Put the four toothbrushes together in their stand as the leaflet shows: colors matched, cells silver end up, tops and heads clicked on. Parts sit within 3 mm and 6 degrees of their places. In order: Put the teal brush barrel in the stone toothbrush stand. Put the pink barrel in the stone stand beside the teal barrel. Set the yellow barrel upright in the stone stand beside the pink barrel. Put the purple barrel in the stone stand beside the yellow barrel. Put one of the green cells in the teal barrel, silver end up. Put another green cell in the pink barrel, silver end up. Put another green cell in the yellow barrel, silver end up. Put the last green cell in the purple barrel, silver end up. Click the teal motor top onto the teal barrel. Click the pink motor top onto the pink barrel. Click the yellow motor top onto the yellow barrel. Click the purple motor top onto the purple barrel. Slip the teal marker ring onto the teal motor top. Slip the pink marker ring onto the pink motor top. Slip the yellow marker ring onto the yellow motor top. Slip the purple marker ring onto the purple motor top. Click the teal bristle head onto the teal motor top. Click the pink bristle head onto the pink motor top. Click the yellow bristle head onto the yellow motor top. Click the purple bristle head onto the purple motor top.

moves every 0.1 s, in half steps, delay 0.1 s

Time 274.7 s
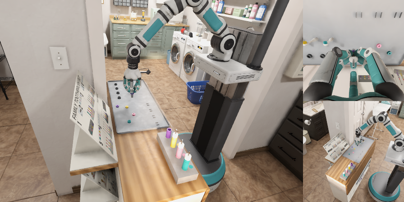C531 R483626482500600500440500420017t500484646i515495646m510513647r490514646l484495646e552492506

R559484412
R561484412
R561482410
R561484412t500524484m477471472l534512472
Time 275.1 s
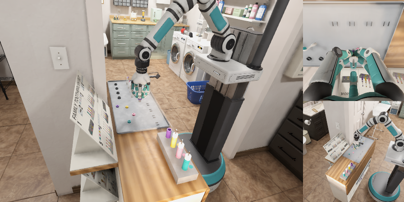C531 R496623462500600500440500420017t500484646i515495646m510513647r490514646l484495646e560488497

R559484412
R559484412
R559484412
R559482412
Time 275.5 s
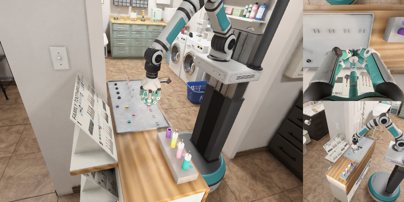C531 R508620445500600500440500420017t500484646i515495646m510513647r490514646l484495646e566487491

R559482412
R559482412
R561484410
R561484412500502500500
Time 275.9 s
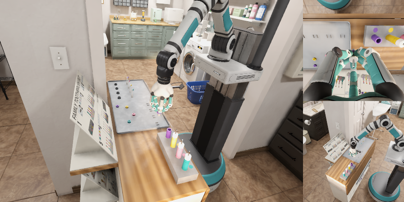C531 R521616425500600501440500420017t500484646i515495646m510513647r490514646l484495646e573487483

R553496423
R542516439
R526524462
R511518485
